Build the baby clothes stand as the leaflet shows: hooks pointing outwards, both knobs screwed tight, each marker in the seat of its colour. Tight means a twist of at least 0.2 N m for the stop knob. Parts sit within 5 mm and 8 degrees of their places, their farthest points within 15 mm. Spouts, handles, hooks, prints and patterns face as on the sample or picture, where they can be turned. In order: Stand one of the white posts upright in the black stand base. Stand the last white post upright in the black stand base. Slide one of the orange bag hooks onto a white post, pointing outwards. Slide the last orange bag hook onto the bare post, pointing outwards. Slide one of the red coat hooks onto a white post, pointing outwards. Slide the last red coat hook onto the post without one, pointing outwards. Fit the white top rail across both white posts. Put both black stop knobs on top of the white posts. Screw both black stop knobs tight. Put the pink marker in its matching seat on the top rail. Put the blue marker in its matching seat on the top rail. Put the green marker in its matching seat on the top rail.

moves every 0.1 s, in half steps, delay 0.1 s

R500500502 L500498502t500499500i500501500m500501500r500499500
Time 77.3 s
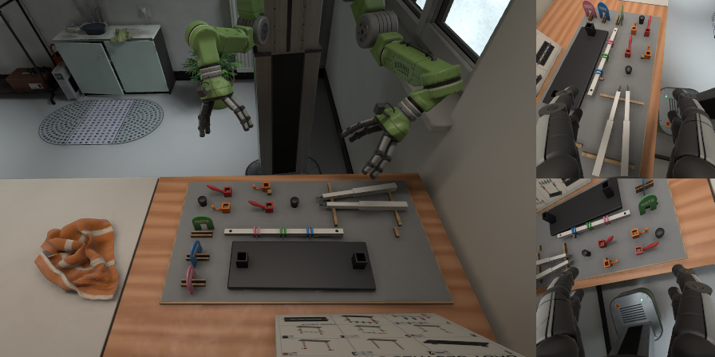C549 R465641423519588456405528516126t518426647i518574647m482574647r482426647e484607519 L560641395438577486481502598126t518574647i518426647m482426647r482574647e579592478

R486498495499504504500t500506500i500494500m500494500r500506500 L507488503502500491500t500494500i500506500m500506500r500494500
R468494485497510513500t500512500i500489500m500489500r500511500 L516474507503500479500t500488500i500512500m500512500r500488500
R445488476492516520500t500511500i500489500m500489500r500511500 L525462509505502468500t500489500i500511500m500511500r500488500
R431484469488520526500t500509499i500490499m500490499r500510499 L527458508506502466500t500491500i500511500m500511500r500489500
R422478465485522530500t500506500i500489500m500489500r500511500 L529456508508502465500t500494500i500511500m500511500r500489500
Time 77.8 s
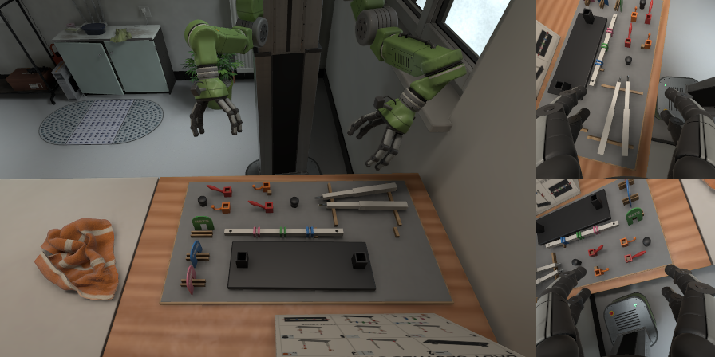C549 R454639418503587451405517524105t518439647i518561647m482561647r482439647e482608517 L565635396453588490482502598105t518561647i518440647m482440647r482560647e578589477

R422472465483524531500t500505500i500489500m500489500r500511500 L529458508508502463500t500495500i500511500m500511500r500489500
R424466466480522529500t500505500i500488500m500488500r500512500 L529458508508500463500t500495500i500511500m500511500r500489500
R426460466480522529500t500507500i500489500m500489500r500511500 L529458508506500464500t500493500i500511500m500511500r500489500
R429452467478520530500t500508500i500489500m500489500r500511500 L529458510506502466500t500492500i500511500m500511500r500489500
R433446468476518530500t500508500i500488500m500488500r500512500 L527460510508502465500t500492500i500512500m500512500r500488500
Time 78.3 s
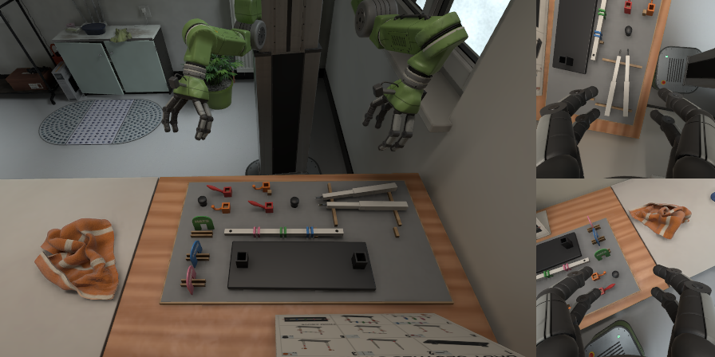C549 R434630409472575440409499541078t518449647i518544647m482544647r482456647e481609513 L574625398482598496483501599078t518550647i518457647m482457647r482543647e575582475

R438440471474518531500t500509500i500488500m500488500r500512500 L525462509507500468500t500491500i500512500m500512500r500488500
R440436473474516529500t500509500i500488500m500488500r500512500 L522466507505500470500t500491500i500512500m500512500r500488500
R445432474474514529500t500509500i500495500m500495500r500505500 L520472506505502476500t500491500i500512500m500512500r500488500e490476492
R449426475474514529500t500511500i500495500m500495500r500505500 L515478505504502481500t500489500i500511500m500511500r500493500e492476492
R459424475472512529500t500511500 L509484504503500487500t500488500i500506500m500506500r500494500e496480499
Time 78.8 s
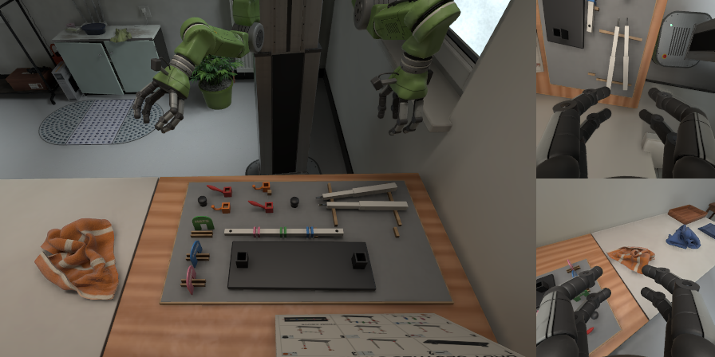C549 R419613401448550431417488554051t518464647i518531647m482531647r482470647e479610510 L580617399506600501484500599046t518536647i518474647m482474647r482526647e572576473

R464418478470510528500t500508498i500484496m500484496r500516496e494508493 Lt500487500i500504500m500504500r500496500e498492499
R471416480470506528500t500502500i500499500m500499500r500501500e494504491 Lt500496499i500508498m500508498r500492498
R475412481470504530500t500505499i500495499m500495499r500505499e493502489 Lt500486495i500523491m500523491r500476491
R483410481470504530500t500501501i500506502m500506502r500494502e493504487 Lt500497499i500503499m500503499r500497499
R490410482470502528500i500504501m500504501e492504485 Lt500489497i500509496m500509496r500490496
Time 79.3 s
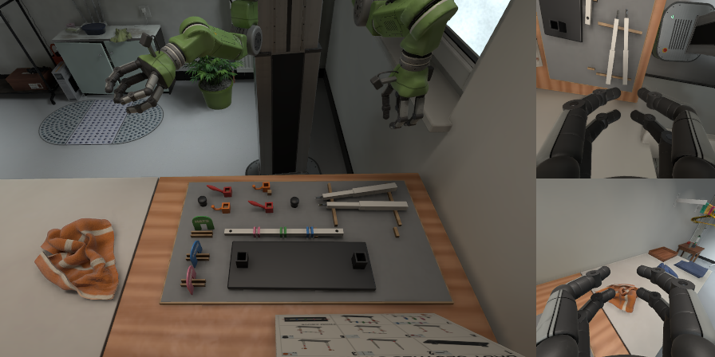C549 R411591394435516426424484563034t518473646i518523646m482523646r482477646e477611507 L580616400509600502484500599012t518519644i518491642m482491642r482510642e572575473

R498410484471498527500e492504485 Lt500503502i500487504m500487504r500513504
R503408485472496529500r500498500e494504485
R511408487470494530500e493504487
R520412489472492529500i500501500m500501500e495504487 Lt500502501
R528414489472490529500e494506485
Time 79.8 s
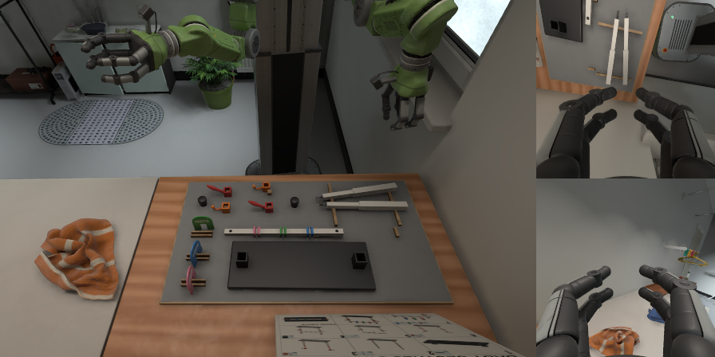C549 R413567390438482424426481564039t518472647i518527647m482527647r482472647e476612503 L580616400509600502484500599027t518522646i518479646m482479646r482522646e572575473

R535416490474488529500
R543420490476484528500
R549424491478482530500
R555430491478482530500
R562434492481480531500
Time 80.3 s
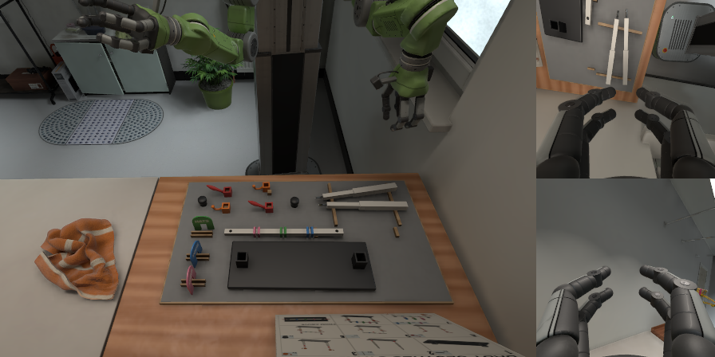C549 R425546387457452424423475559040t518472647i518528647m482528647r482472647e474613499 L580616400509600502484500599028t518522646i518478646m482478646r482522646e572575473

R568442490483478531500
R572448491486476530500
R576456490489474531500
R578464492491474533500
R581474493495474532500
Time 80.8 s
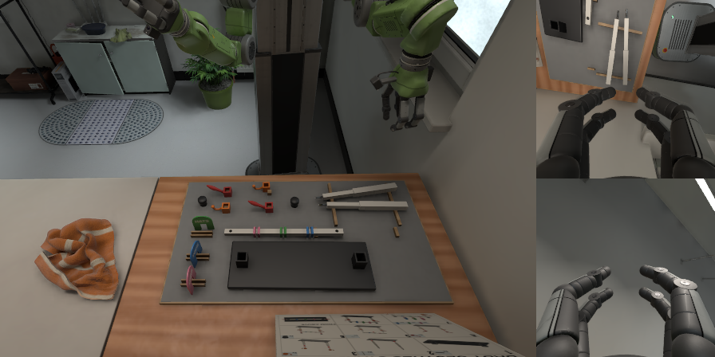C549 R444533384488435425421460546040t518472647i518528647m482528647r482472647e473613494 L580616400509600502484500599028t518522646i518478646m482478646r482522646e572575473

R583482493497474531500
R582492491501474531500
R580500489503474532500
R580510489507474531500
R576518490511474530500
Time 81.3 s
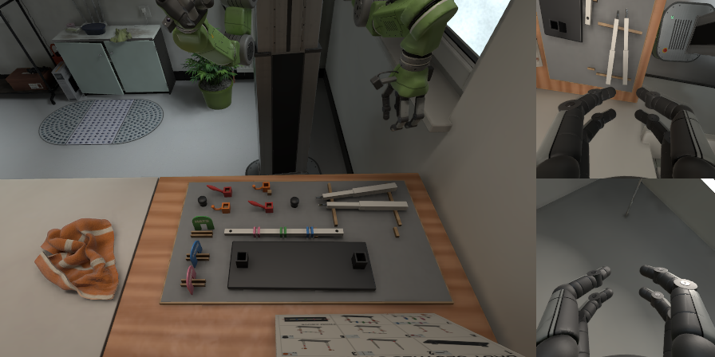C549 R466532381522438425426439529040t518472647i518528647m482528647r482472647e471612491 L580616400509600502484500599028t518522646i518478646m482478646r482522646e572575473

R574526491514476532500
R568534490516478531500
R562540492518480531500
R557546491521480530500
R551552490523482529500
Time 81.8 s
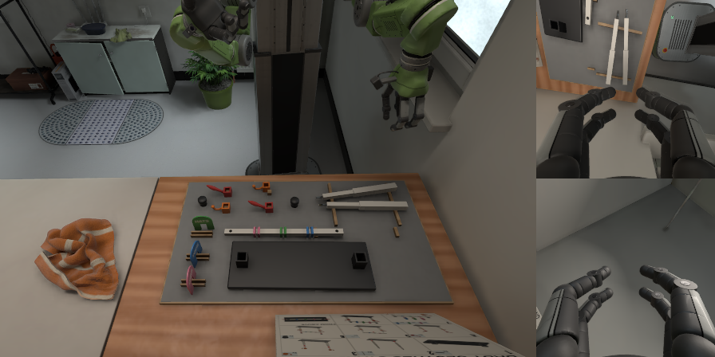C549 R484542378551458424442419506040t518472647i518528647m482528647r482472647e471610488 L580616400509600502484500599028t518522646i518478646m482478646r482522646e572575473

R543556492525484529500
R535562492527488529500
R529564493527490529500
R521566493529494528500
R513566495529496528500
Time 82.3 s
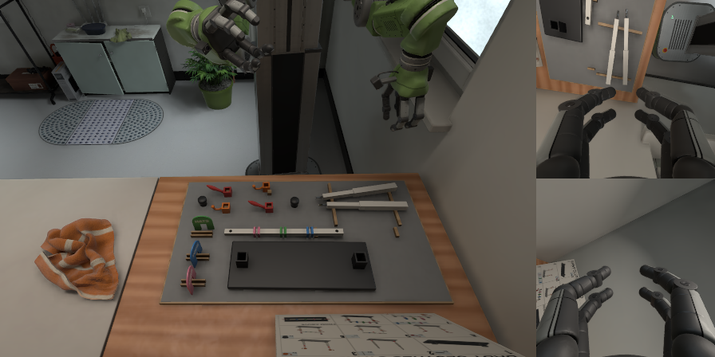C549 R493559375565491424464409481040t518472647i518528647m482528647r482472647e470609484 L580616400509600502484500599028t518522646i518478646m482478646r482522646e572575473

R505568495531498528500
R497568497531500528500
R489566498531502528500
R484566500531504526500
R476564502531508526500
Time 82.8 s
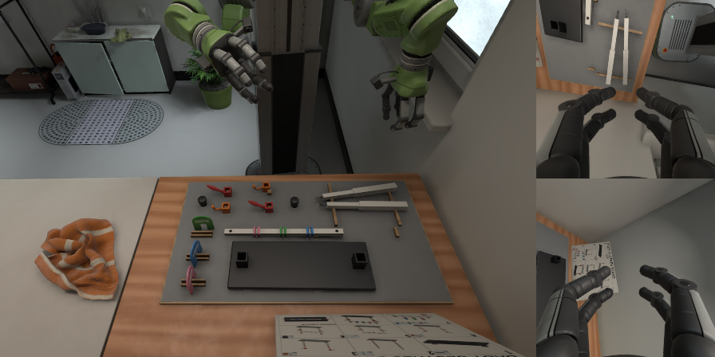C549 R492578374562526426485411456040t518472647i518528647m482528647r482472647e469607481 L580616400509600502484500599028t518522646i518478646m482478646r482522646e572575473

R470560505531510526500
R464556506531512526500
R461554509530514524500
R455550511530516524500
R451546511528518524500
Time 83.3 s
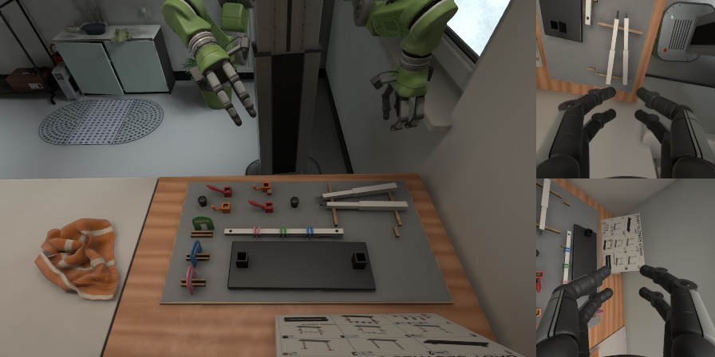C549 R482594375545557432497424435040t518472647i518528647m482528647r482472647e468604478 L580616400509600502484500599028t518522646i518478646m482478646r482522646e572575473

R446540515526518525500
R443536518526520525500
R441532518526522525500
R439526520524524525500
R438520523522524524500
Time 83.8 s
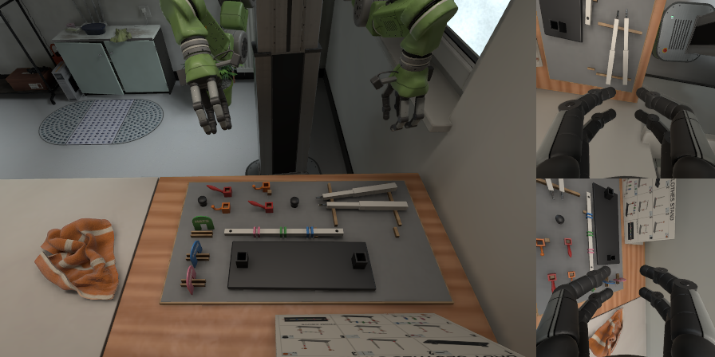C549 R466604379519579441498440420040t518472647i518528647m482528647r482472647e468602475 L580616400509600502484500599028t518522646i518478646m482478646r482522646e572575473

R438516525520524522500
R444510523517522521500
R452506522515518519500
R461500517512516516500
R469500516509514512500
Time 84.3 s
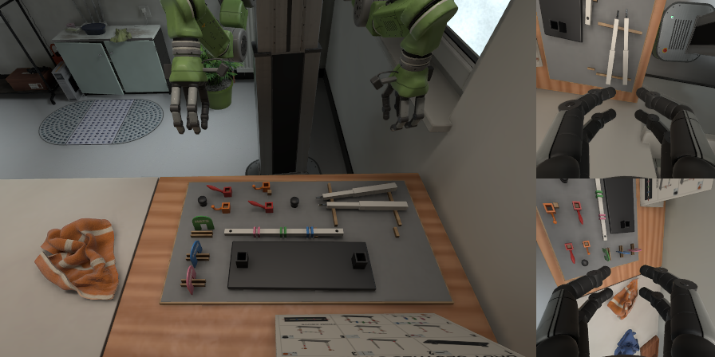C549 R452607384495588452493452413040t518472647i518528647m482528647r482472647e468600474 L580616400509600502484500599028t518522646i518478646m482478646r482522646e572575473

R480500511506510509500
R491500506
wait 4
R501498504 L501500504
R501496506
L501498504
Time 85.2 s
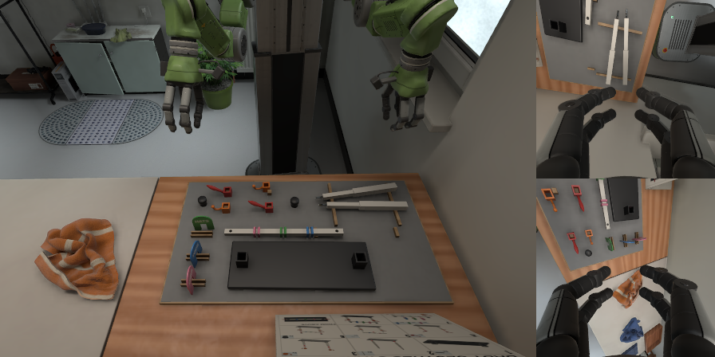C549 R449607386490589455491454412040t518472647i518528647m482528647r482472647e468599473 L580616400509600502484500599028t518522646i518478646m482478646r482522646e572575473

L501498504
hold
hold
R500502502 L500502502
R500508502e500510500 L500508502e500510498
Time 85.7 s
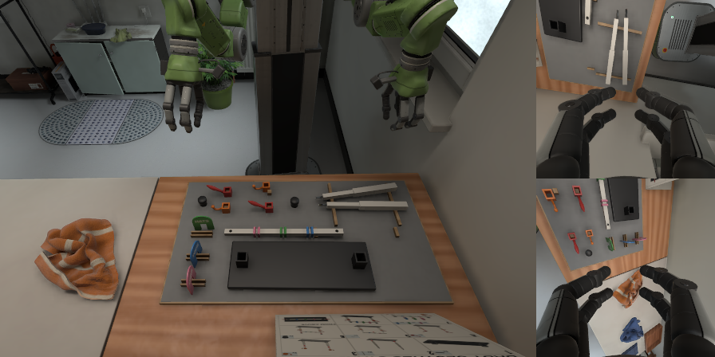C549 R449607386490589455491454412040t518472647i518528647m482528647r482472647e468599474 L580616400509600502484500599028t518522646i518478646m482478646r482522646e572575473

R500518502e500522498 L500518502e500520498
R500528502e500532498 L501530504e500532498
R500538502e500540500 L501538504e500540500
R500546502e500546502 L500546502e500546500
R500554502e501550504 L500554502e500552500
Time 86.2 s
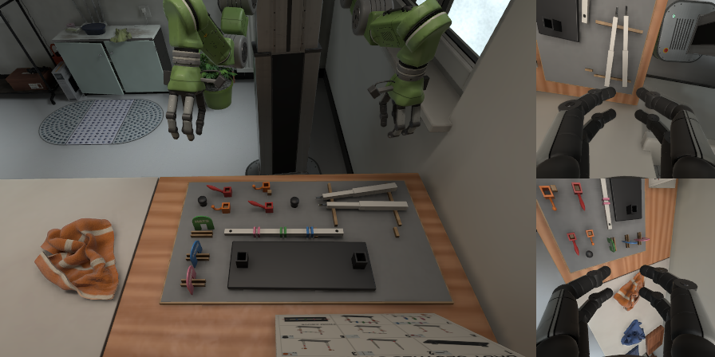C549 R449615386490589455491454412040t518472647i518528647m482528647r482472647e468607474 L580625400509600502484500599028t518522646i518478646m482478646r482522646e572584473

R500556502e501552504 L500556502e500554500
R500550502e500550500 L500550502e500550500
R500546502e500548500 L500546502e500548498
R500544502e500548500 L500544502e500546498
R501544504e500548500 L500544502e500546500
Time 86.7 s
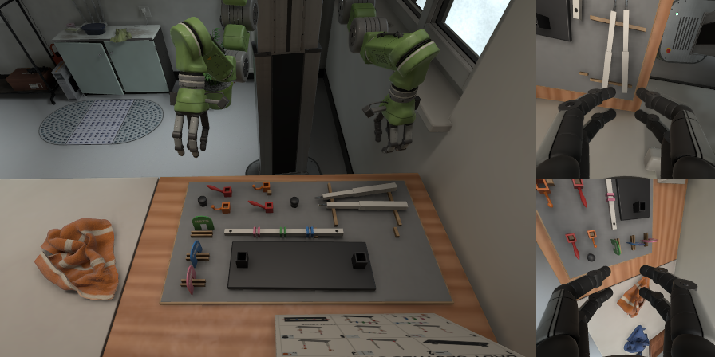C549 R449629386490589455491454412040t518472647i518528647m482528647r482472647e468620474 L580638400509600502484500599028t518522646i518478646m482478646r482522646e572596473

R500544502e500548498 L500544502e500546500
R500544502e500548498 L501546504e500548500
R500546502e500548498 L501546504e500548500
R500544502e500548500 L500546502e500548498
R500546502e500548500 L500546502e500548498
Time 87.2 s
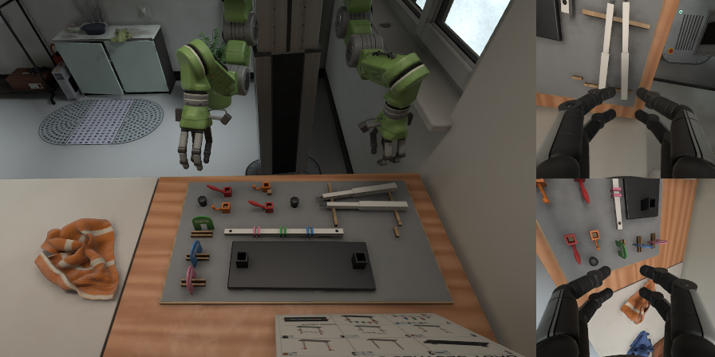C549 R449641386490589455491454412040t518472647i518528647m482528647r482472647e468632474 L580650400509600502484500599028t518522646i518478646m482478646r482522646e572609473

R500544502e500548500 L500544502e500546498
R500544502e500546500 L500544502e500546498
R500542502e500544498 L500542502e500544498
R500544502e500546500 L500544502e500544498
R500544502e500546500 L500544502e500546498
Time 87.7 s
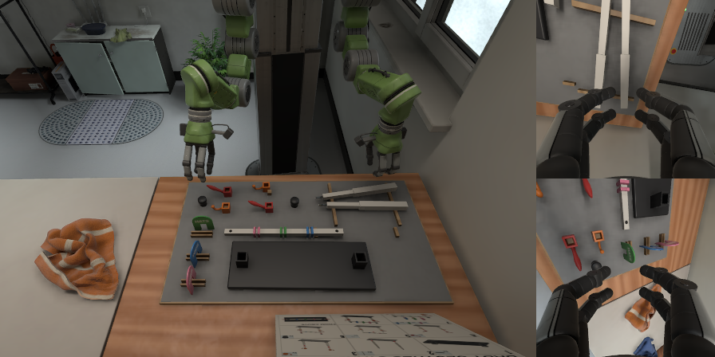C549 R449653386490589455491454412040t518472647i518528647m482528647r482472647e468644474 L580662400509600502484500599028t518522646i518478646m482478646r482522646e572620473

R500542502e500546500 L500544502e500546498
R500540502e500544498 L500542502e500544498
R500542502e500544500 L500542502e500544500
R500540502e500544500 L500540502e500542498
R500534502e499540496 L500534502e500538498
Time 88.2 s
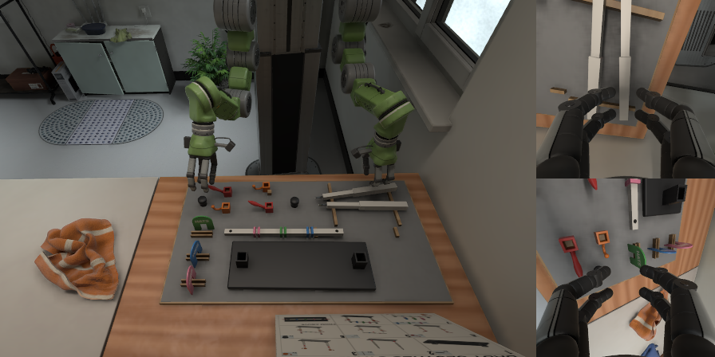C549 R449664386490589455491454412040t518472647i518528647m482528647r482472647e468655474 L580673400509600502484500599028t518522646i518478646m482478646r482522646e572632473

R500522502e499532494 L500524502e500530498
R500512502e499520496 L500512502e500516498
hold
hold
hold
hold
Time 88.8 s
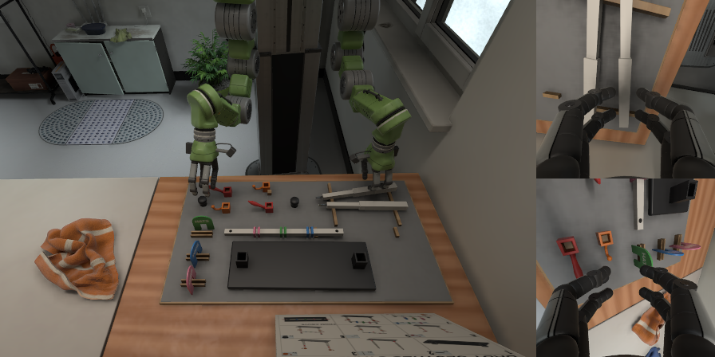C549 R449667386490589455491454412040t518472647i518528647m482528647r482472647e468660473 L580676400509600502484500599028t518522646i518478646m482478646r482522646e572635473

L500520500
L502536500e500516502
L502542500e501518504
L502536500e501516504
L500530502
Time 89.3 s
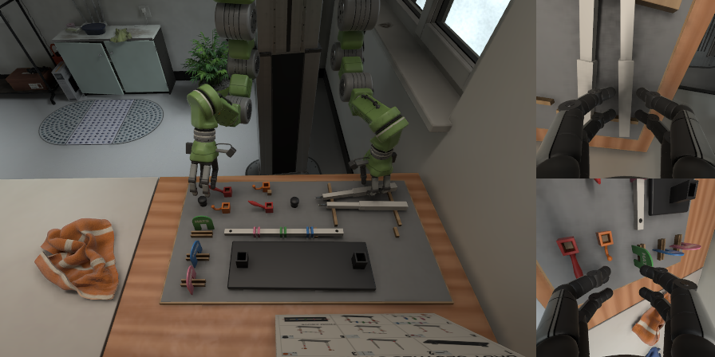C549 R449667386490589455491454412040t518472647i518528647m482528647r482472647e468660473 L581684399509600502484500599028t518522646i518478646m482478646r482522646e572639474

L500522502
L500512502
hold
hold
Lt500497500i500502500m500502500r500498500
Lt500495500i500504500m500504500r500496500
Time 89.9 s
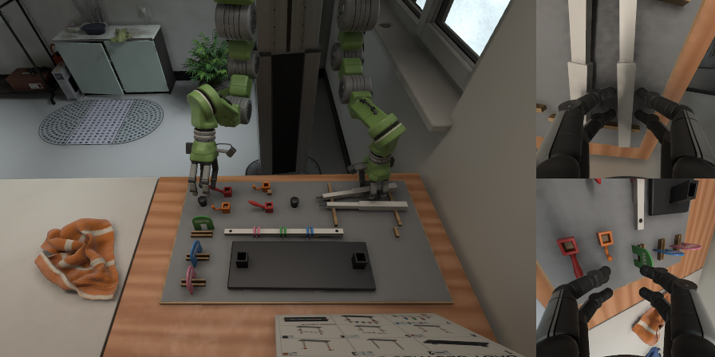C549 R449667386490589455491454412040t518472647i518528647m482528647r482472647e468660473 L581687400509600502484500599027t518521646i518478646m482478646r482522646e572640474

Lt500495500
Lt500495500i500504500m500504500r500496500
Lt500495500i500504500m500504500r500496500
Lt500501500i500504500m500504500r500496500
Lt500501499i500499500m500499500r500496500
Lt500492497i500509497m500509497r500492497
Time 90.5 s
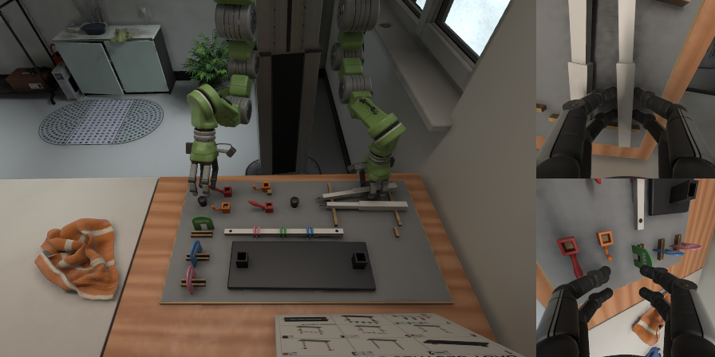C549 R449667386490589455491454412040t518472647i518528647m482528647r482472647e468660473 L581687400509600502484500599019t518517647i518482647m482483647r482517647e572640474

Lt500478491i500527487m500527487r500474487
Lt500469483i500541474m500541474r500460474
L500496502t500467480i500545469m500544469r500457470
L500490502m500544470
L500480502i500544470r500458471
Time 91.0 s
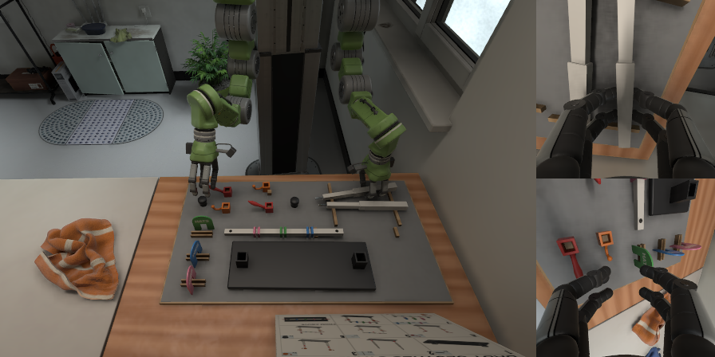C549 R449667386490589455491454412040t518472647i518528647m482528647r482472647e468660473 L581687400509600502484500599013t518513646i518484646m482484646r482514645e572640474

L500472502
L500466502
L499466502
L500468502
L500474500
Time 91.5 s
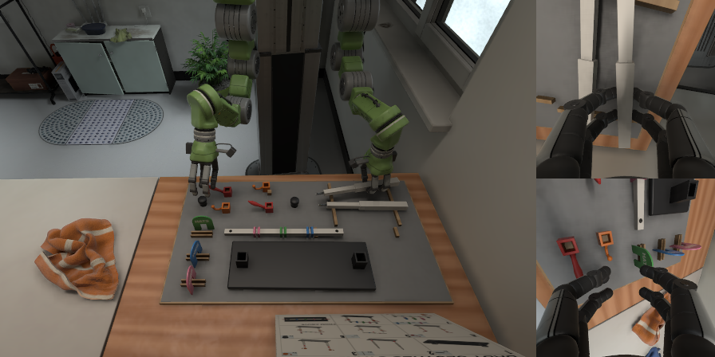C549 R449667386490589455491454412040t518472647i518528647m482528647r482472647e468660473 L581680400509600501484500599013t518513646i518484646m482484646r482514645e572636474

L500480502
L500486502
hold
hold
hold
L500482502
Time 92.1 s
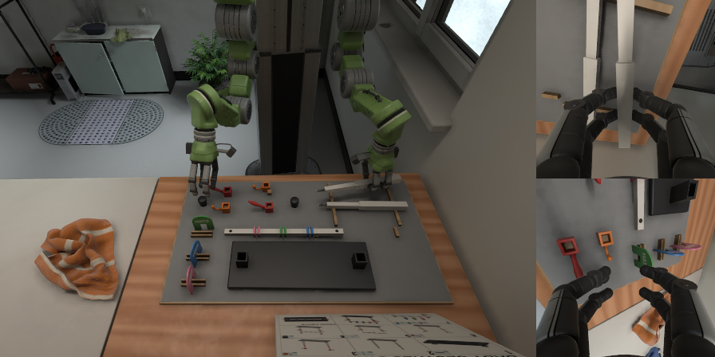C549 R449667386490589455491454412040t518472647i518528647m482528647r482472647e468660473 L581677400509600502484500599013t518513646i518484646m482484646r482514645e572634473

L500468502
L498464500
L500472502
hold
L500492502
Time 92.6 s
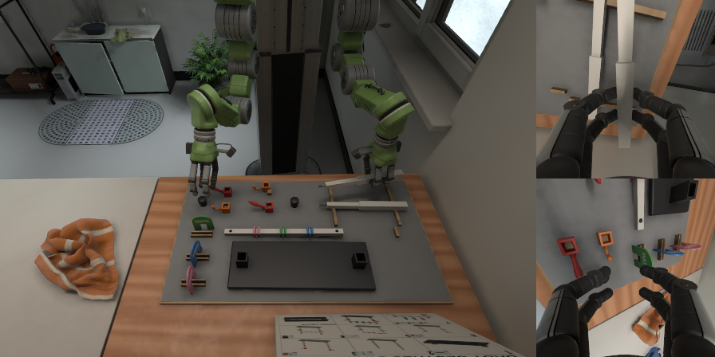C549 R449667386490589455491454412040t518472647i518528647m482528647r482472647e468660473 L581671400509600502484500599013t518513646i518484646m482484646r482514645e572630473

hold
hold
L500498502r500459472 B500499500
B504493496
B511481489
B518466481
